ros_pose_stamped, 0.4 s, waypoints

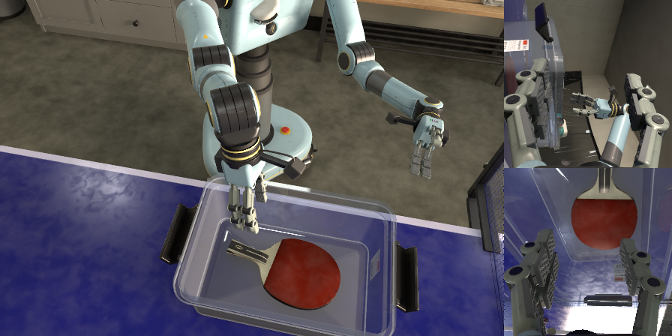R 708 -463 212, 24 1 -97, -56 82 -13, 62. L 771 -36 146, 58 -76 28, -11 27 96, 70. Camera 1049 -696 885, -51 34 -79, 55 84 1
right_pose: {position: {x: 0.7085, y: -0.4635, z: 0.2122}, orientation: {x: -0.299, y: 0.946, z: -0.030, w: 0.119}}
right_gripper: {position: 0.0615}
left_pose: {position: {x: 0.7715, y: -0.0356, z: 0.1457}, orientation: {x: 0.562, y: 0.214, z: 0.226, w: 0.766}}
left_gripper: {position: 0.0703}

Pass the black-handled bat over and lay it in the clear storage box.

finished: true
